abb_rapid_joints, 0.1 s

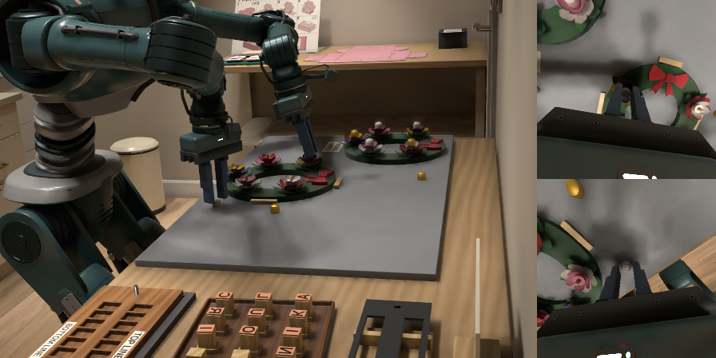R joints 89 26 -112 131 -106 74 -43, 266 -70 37, -1 0 -100, -50 -87 0, 23. L joints 72 44 -86 123 -119 87 -101, 405 141 64, 24 0 -97, 0 -100 0, 16. Torso joints 371. Base. Camera 701 -1292 453, -25 92 -29, 97 24 -7
T_ROB_R: MoveAbsJ [88.6,26.2,-111.8,131.3,-105.7,74.2,-42.8], vmax, fine, tool0;
T_ROB_R: g_MoveTo 22.9;
T_ROB_L: MoveAbsJ [72.0,44.2,-86.3,122.9,-119.4,86.8,-101.0], vmax, fine, tool0;
T_ROB_L: g_MoveTo 15.8;
Set_torso [370.6];
Set_base [0.0,0.0,0.0];

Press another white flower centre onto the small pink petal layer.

T_ROB_R: MoveAbsJ [88.0,26.2,-112.4,130.8,-106.6,73.8,-43.0], vmax, fine, tool0;
T_ROB_L: MoveAbsJ [71.2,44.1,-86.8,122.0,-120.3,85.8,-101.5], vmax, fine, tool0;
T_ROB_L: g_MoveTo 8.8;
Set_base [-0.1,-0.1,0.0];
